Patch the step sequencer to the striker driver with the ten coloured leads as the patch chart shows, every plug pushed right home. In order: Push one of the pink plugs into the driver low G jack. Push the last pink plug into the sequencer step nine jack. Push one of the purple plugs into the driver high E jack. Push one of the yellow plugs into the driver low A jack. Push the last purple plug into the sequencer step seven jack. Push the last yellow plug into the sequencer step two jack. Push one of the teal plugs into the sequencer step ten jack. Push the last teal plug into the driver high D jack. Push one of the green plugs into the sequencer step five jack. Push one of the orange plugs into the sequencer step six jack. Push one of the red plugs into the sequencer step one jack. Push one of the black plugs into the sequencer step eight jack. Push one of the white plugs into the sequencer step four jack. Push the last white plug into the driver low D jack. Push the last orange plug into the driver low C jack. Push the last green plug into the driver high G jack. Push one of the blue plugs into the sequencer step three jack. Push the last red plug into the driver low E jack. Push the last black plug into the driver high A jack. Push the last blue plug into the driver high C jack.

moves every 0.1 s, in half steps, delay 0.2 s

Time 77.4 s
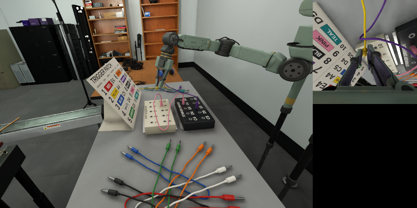C530 R500577448468594485588523459013e604538486

R519472492524472512500
R519474492524472512500
R520474492524472512500
R522474491525472514500
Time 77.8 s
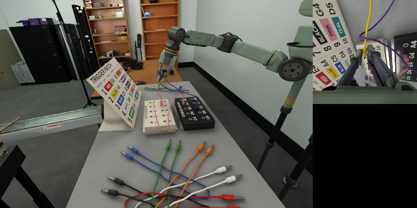C530 R503571447463593494591535479013e606534488

R523476493525472514500
R523480493524472512500
R525480492524472512500
R527482491524472512500e525488514
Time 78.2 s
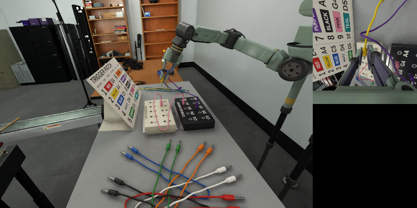C530 R508566445454589503589546507013e613528490

R527482491525472514500e526490515
R527484493526472511500
R527488493526472511500
R529490491524472512500e521516520
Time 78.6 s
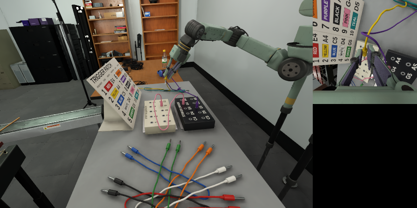C530 R514562443445583508580549533013e618525493

R529492491525472514500e521528524
R527494493525472514500
R527496493525472514500
R527498493524472512500
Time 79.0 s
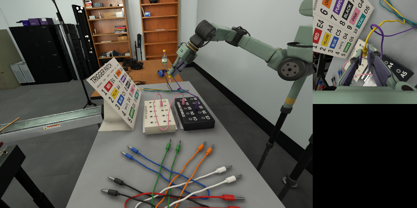C530 R519560441437576511567547557013e623528497

R527502493524472512500
R525504492524472512500
R523506493525472514500
R524508495525472514500
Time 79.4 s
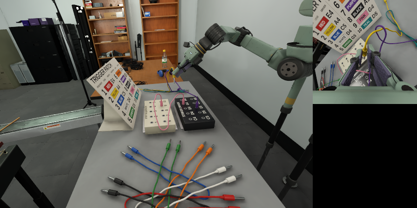C530 R525560440428569511550540577013e630528500

R523512497527470513500
R520514496524472512500
R518518497524472512500
R518520497525472514500
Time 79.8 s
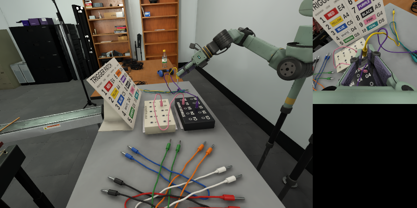C530 R529561439421561508532530590013e636529503

R516522498525470514500
R514528497525472514500e535520516
R514536497524474512500e532520515
R512550497519478510500e522530513
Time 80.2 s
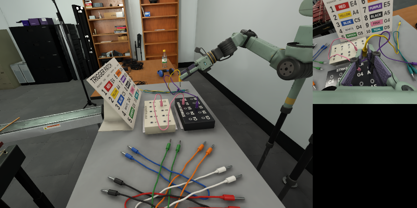C530 R533566438415552500508513599013e645534507

R508556499511486506500e514540514
R504552500505492502500
R502536499
R502518499
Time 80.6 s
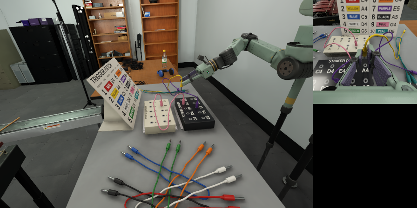C530 R535575437412547495495501600013e648539509

R500508500
hold
hold
hold
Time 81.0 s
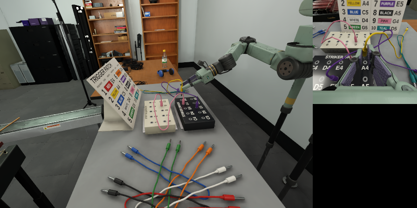C530 R535580437412547494494500600013e647543509

hold
R500500500501500502500
hold
hold
hold
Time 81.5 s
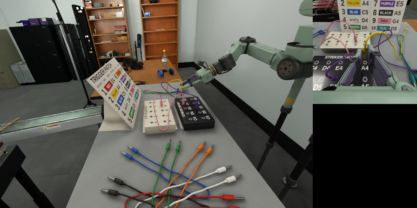C530 R535580437412547494494500600013e647543510

R500504500504498494500
R498506501509496490500
R498510501508496493500
R499514503
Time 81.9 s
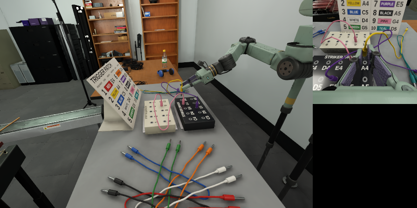C530 R535580437413549495493499600013e647540509

R501522502
R500526500e494516500
R501528497e494514500
R500526500501500497500e494510500
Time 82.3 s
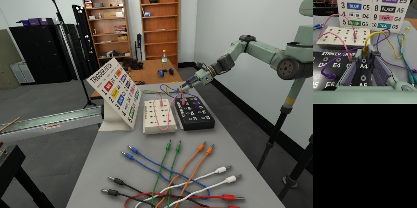C530 R535584438414551495492496600013e646542509

R500520500502500488500e490484496
R498514501502500478500
R500508500503500471500
R500508500502500467500
